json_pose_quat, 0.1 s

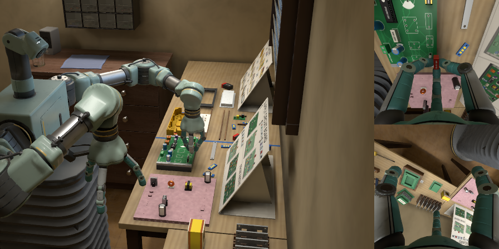R 385 -319 318, 0 0 -100, 0 100 0, 142, tips 0 -82 147, 71 41 147, -71 41 147. L 510 322 73, 0 3 -100, 87 50 1, 10, tips 0 12 147, 12 -7 147, -11 -6 146. Base. Camera 708 -1236 984, -12 88 -46, 99 14 0
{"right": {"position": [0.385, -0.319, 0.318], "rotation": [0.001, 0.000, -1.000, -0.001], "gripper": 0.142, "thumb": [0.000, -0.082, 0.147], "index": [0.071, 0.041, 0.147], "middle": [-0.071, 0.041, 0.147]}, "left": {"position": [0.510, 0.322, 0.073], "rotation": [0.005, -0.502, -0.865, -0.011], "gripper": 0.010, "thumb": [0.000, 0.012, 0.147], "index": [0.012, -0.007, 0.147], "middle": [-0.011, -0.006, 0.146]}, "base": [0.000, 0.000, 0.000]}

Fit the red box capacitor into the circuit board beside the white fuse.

{"right": {"rotation": [0.002, 0.000, -1.000, 0.000]}, "left": {"position": [0.495, 0.386, 0.061], "rotation": [0.010, -0.502, -0.865, -0.018], "gripper": 0.000, "thumb": [0.000, 0.008, 0.145], "index": [0.007, -0.004, 0.144], "middle": [-0.006, -0.004, 0.144]}}
